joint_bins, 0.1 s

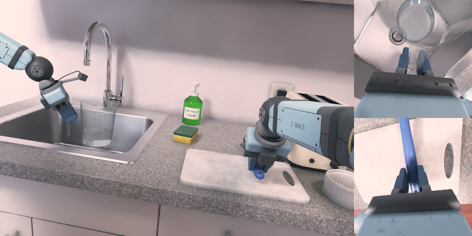R joints 73 4 -89 58 -110 52 -169, 752 76 956, 34 35 -87, 72 -69 0, 24. L joints 66 97 -98 113 75 -30 7, 435 594 956, 48 -12 -87, -25 -97 0, 22. Torso joints 387. Camera 207 -271 1234, 59 76 -29, 80 -59 10

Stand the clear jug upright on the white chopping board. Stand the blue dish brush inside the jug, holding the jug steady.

130 129 129 130 129 130 129 0 128 128 128 128 128 128 128 0 128
